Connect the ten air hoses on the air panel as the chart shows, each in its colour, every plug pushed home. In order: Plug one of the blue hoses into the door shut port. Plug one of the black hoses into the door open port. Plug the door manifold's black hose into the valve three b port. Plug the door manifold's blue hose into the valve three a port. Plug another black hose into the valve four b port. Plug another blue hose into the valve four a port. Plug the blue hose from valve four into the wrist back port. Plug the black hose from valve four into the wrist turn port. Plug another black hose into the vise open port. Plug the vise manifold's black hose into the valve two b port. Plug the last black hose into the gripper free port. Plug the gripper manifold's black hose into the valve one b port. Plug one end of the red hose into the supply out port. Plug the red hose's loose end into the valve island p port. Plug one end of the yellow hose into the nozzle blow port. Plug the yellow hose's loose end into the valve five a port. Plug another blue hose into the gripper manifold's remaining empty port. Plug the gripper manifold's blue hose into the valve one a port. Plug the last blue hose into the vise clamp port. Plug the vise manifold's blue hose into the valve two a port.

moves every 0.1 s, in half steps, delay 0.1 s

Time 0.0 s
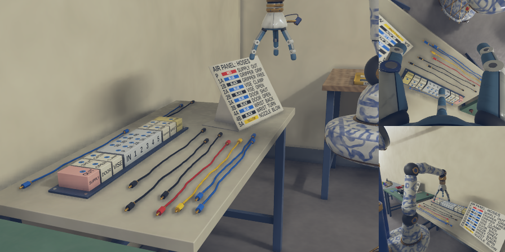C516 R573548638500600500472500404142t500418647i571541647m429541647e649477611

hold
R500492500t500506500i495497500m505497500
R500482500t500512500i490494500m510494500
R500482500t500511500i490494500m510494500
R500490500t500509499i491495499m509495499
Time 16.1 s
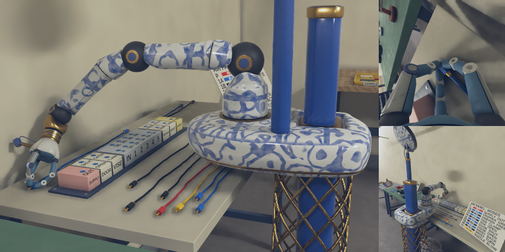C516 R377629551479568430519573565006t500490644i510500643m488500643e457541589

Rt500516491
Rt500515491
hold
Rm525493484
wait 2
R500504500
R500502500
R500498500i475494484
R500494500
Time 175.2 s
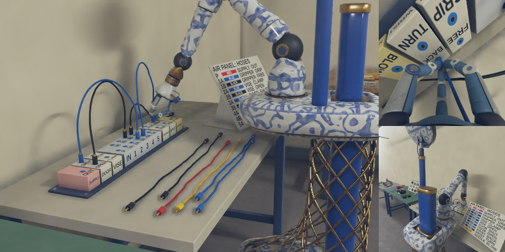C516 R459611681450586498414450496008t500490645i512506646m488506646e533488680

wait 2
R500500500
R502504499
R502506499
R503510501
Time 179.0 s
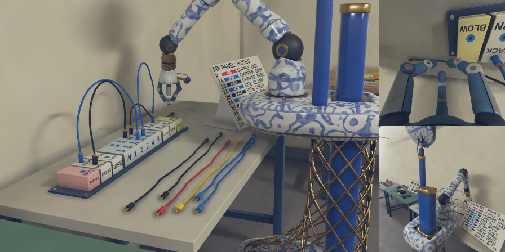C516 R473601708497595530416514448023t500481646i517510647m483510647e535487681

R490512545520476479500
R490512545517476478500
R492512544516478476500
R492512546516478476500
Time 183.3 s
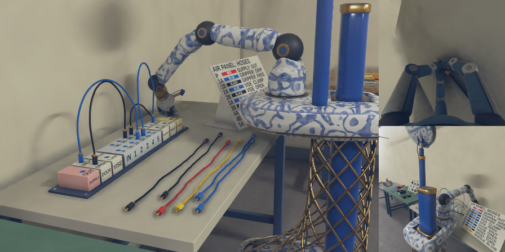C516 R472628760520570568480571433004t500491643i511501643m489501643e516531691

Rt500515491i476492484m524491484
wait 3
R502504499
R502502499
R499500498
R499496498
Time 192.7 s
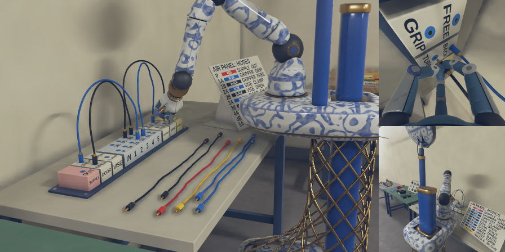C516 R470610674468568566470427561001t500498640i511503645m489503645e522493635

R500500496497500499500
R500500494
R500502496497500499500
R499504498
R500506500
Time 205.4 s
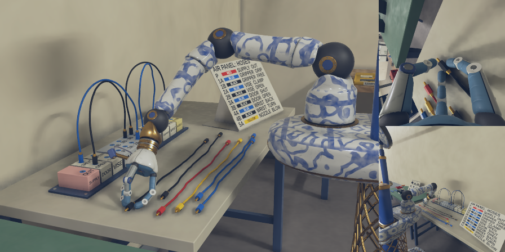C516 R456628514474571434526571566023t500480646i517509646m483509646e524532591

Ri500503501
Ri500505501m499505501
Ri501506502m499506502
Rt500503500i499504502m502504502
Rt500505500i497502501m504502501
Rt500505500i496502501m504502501
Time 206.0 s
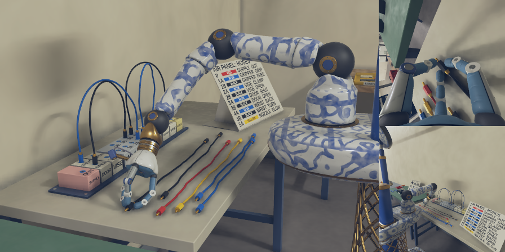C516 R456629514474571434526571566019t500481647i516505645m484505646e524533591

Rt500505500i496502501m505502501
Rt500501500i499504501m502503501
R501506497t500506497i491499496m509499496
Rt500514492i481493489m520493488
Rt500521487i473489481m527489480
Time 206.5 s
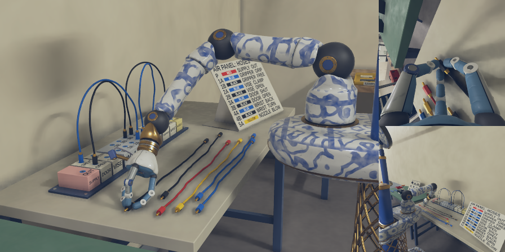C516 R456629514474571434526571566013t500486647i514504646m486504646e524533591

Rt500519488
Rt500514492i477494486m522493486
Rt500515491i477492484m523492484
Ri476492484m524492484
Rm524492483
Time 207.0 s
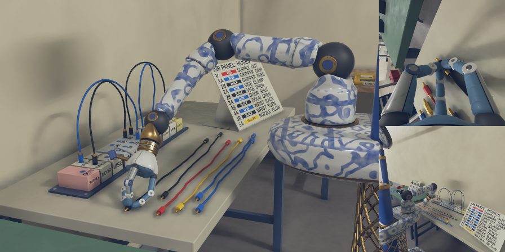C516 R456629514473570434526571565004t500491643i512501644m490501644e524534591

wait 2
R500502500
R500500500
R500498500
R501494502502500499500
R501480502
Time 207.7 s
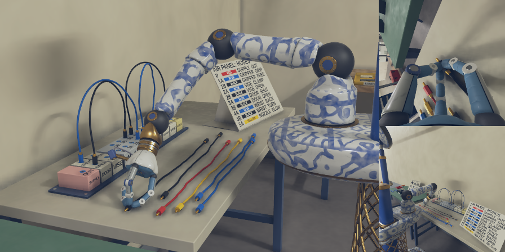C516 R456629514474571434526571566003t500493642i512502644m490501644e524533591

R501464502503500501500
R500456504506498504500
R498456507507494508500e509464501
R498472505
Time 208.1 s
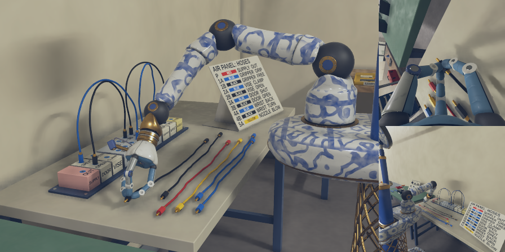C516 R456621515473572437524569568003t500494642i512502644m490502644e525526590

hold
hold
hold
hold
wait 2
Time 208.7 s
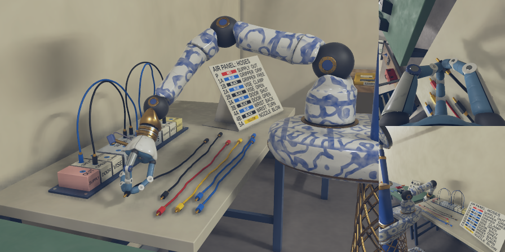C516 R456619515473573437522569569003t500494642i512502644m490502644e526524591

hold
R497484510510494509500
R496468519520488518500
R496464523525486520500
R495466526526484522500
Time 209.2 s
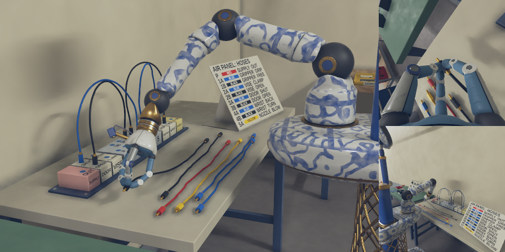C516 R455615518470576442512563577003t500494642i512502644m490502644e527519589

R494466524528484521500
R495466526528484521500
R494466524529484519500
R492468524529482519500
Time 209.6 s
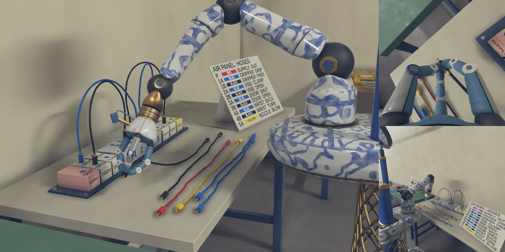C516 R454607524463581454493547588003t500494642i512502644m490502644e530506584

R492472529529482519500
R493478531530482516500
R493486533530482516500
R492492535530482516500
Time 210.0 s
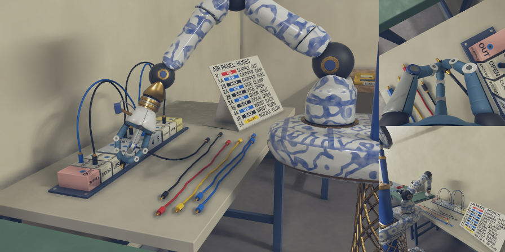C516 R452602530457584467475525594003t500494642i512502644m490502644e534496577

R492496540531482514500
R490498540531482514500
R489498539531484514500
R492500540533484513500
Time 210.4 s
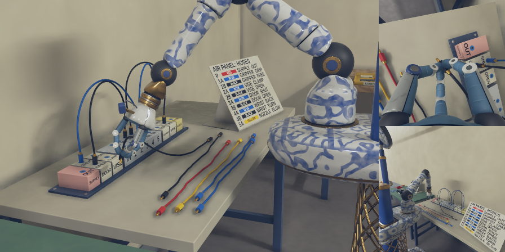C516 R449601539451585479461500592003t500494642i512502644m490502644e535492570

R490500540533482513500
R490500540532482511500
R490500540533484509500
R492500540533484509500
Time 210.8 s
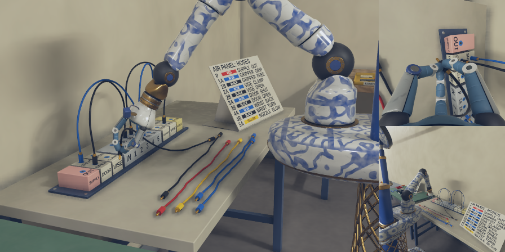C516 R447601548446584492450475583002t500495642i512502644m490502644e535489561

R492500540533482509500
R491502542535484508500
R490502540535484508500
R489500539535484508500
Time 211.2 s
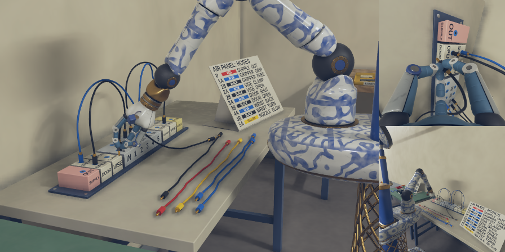C516 R445602558441581506442453567002t500495641i512502644m489502644e534489549

R490502540536486505500
R490504540536486505500
R487504539536486503500
R483502539533488502500e487546434
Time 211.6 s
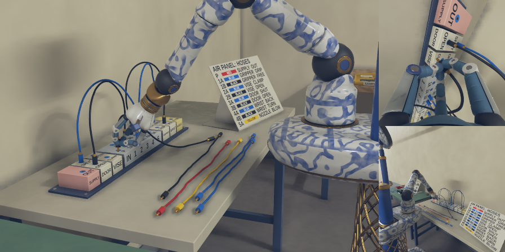C516 R443602566436575518437436545002t500495641i512502644m489502644e533494535

R474506538527490503500e482550453
R462510534520492503500e478546481
R449514535513496501500
R441518531507498502500
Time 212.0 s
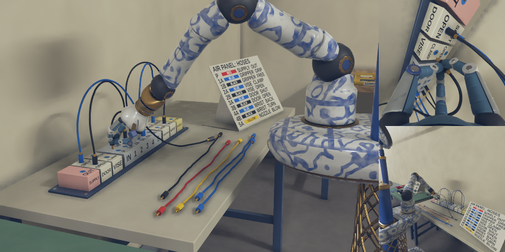C516 R436603575434570526435429528002t500495641i512502644m489502644e529503527

R444518526
R448516522
R458512518
R469510514
